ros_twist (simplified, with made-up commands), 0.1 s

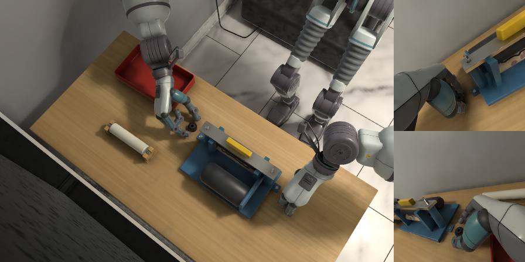R 613 -190 23, -7 76 -65, 100 9 0, 24, tips 22 27 153, 22 89 155, 8 54 93. L 623 187 21, 0 0 -100, -100 1 0, 21, tips 21 -36 153, 30 -79 154, 5 -77 153. Base. Camera 948 181 1142, -27 -28 -92, -60 80 -7

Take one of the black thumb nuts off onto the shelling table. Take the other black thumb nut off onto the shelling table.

right_twist: {linear: {x: 0.001, y: 0.002, z: -0.010}, angular: {x: 0.00, y: 0.00, z: 0.00}}
right_gripper: {position: 0.023}
right_thumb: {thumb_x: 0.000, thumb_y: 0.000, thumb_z: 0.000}
right_index: {index_x: 0.000, index_y: 0.000, index_z: 0.000}
right_middle: {middle_x: 0.000, middle_y: 0.000, middle_z: 0.000}
left_twist: {linear: {x: 0.000, y: 0.000, z: 0.000}, angular: {x: 0.00, y: 0.00, z: 0.00}}
left_gripper: {position: 0.006}
left_thumb: {thumb_x: 0.000, thumb_y: 0.000, thumb_z: 0.000}
left_index: {index_x: 0.000, index_y: 0.000, index_z: 0.000}
left_middle: {middle_x: 0.000, middle_y: 0.000, middle_z: 0.000}
cmd_vel: {linear: {x: 0.000, y: 0.000}, angular: {z: 0.00}}
